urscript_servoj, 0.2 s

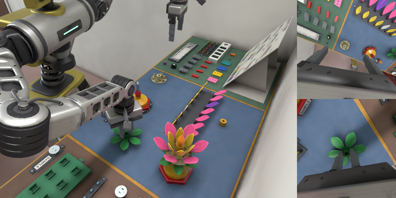R joints 91 35 -110 118 -98 73 125, 352 -106 46, 0 0 -100, -66 -75 0, 21. L joints -23 129 27 110 -56 78 -147, 388 308 259, 0 0 -100, 0 -100 0, 110. Torso joints 392. Base. Camera 607 -522 633, -28 69 -66, 92 39 1
servoj([1.5933, 0.6089, -1.9149, 2.0603, -1.7129, 1.2700, 2.1885]) # right
rq_move(205) # right
servoj([-0.3937, 2.2477, 0.4782, 1.9112, -0.9836, 1.3679, -2.5673]) # left
rq_move(0) # left
set_torso([0.392])
set_base([0.000, 0.000, 0.0000])

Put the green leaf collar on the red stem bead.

servoj([1.6642, 0.4892, -1.8193, 2.0607, -1.5920, 1.3491, 2.1595]) # right
rq_move(216) # right
